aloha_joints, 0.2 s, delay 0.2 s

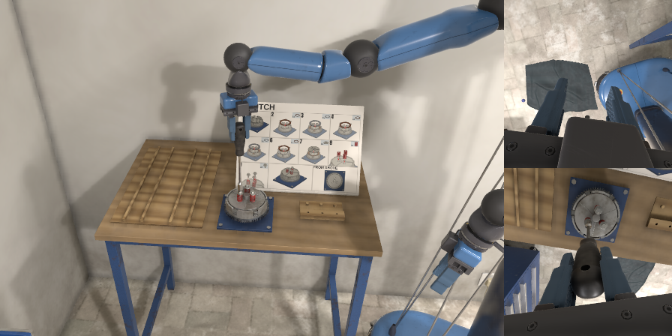R joints -1 63 35 0 -98 -103, 739 -200 296, 0 0 -100, -97 -25 0, 31. L joints 0 -37 138 0 -80 -29, 286 215 144, 34 0 -94, -45 -88 -17, 50. Torso joints 830. Base. Camera 748 906 920, -3 -83 -56, -100 4 1
[-0.004, -0.648, 2.401, -0.001, -1.405, -0.501, 0.53, -0.024, 1.102, 0.605, -0.002, -1.710, -1.797, 0.33, 0.830, 0.000, 0.000, 0.000]

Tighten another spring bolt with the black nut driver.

[-0.004, -0.648, 2.401, -0.001, -1.404, -0.501, 0.53, -0.027, 1.108, 0.596, -0.003, -1.700, -2.405, 0.23, 0.830, 0.000, 0.000, 0.000]
